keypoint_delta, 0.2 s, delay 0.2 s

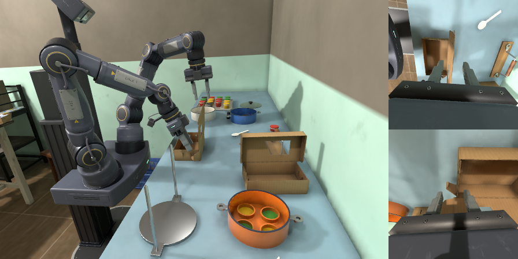R -44 379 780, 42 90 -5, 4 4 100, 46. L 19 230 937, 10 99 -2, 99 -10 -13, 42. Base. Camera 457, -2 38 93, 100 6 0

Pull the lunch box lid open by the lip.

R520538497499501500499501500 L500501500 B500500500
